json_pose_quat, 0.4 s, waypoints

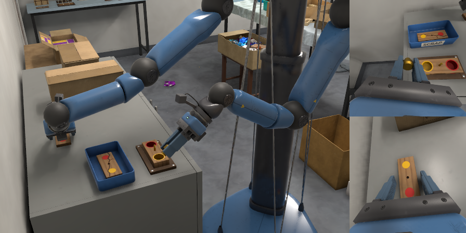R 521 -640 922, -52 -51 -69, -70 71 0, 66. L 567 -197 987, 61 -52 -60, -76 -60 -25, 27. Base. Camera 1356 215 1574, -79 -38 -47, -42 91 -4
{"right": {"position": [0.521, -0.640, 0.922], "rotation": [0.366, 0.347, -0.850, 0.150], "gripper": 0.066}, "left": {"position": [0.567, -0.197, 0.987], "rotation": [0.087, 0.779, -0.439, 0.439], "gripper": 0.027}, "base": [0.000, 0.000, 0.000]}

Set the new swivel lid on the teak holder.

{"right": {"position": [0.521, -0.640, 0.918], "rotation": [0.365, 0.347, -0.851, 0.150], "gripper": 0.039}, "left": {"position": [0.567, -0.196, 0.988], "gripper": 0.015}}
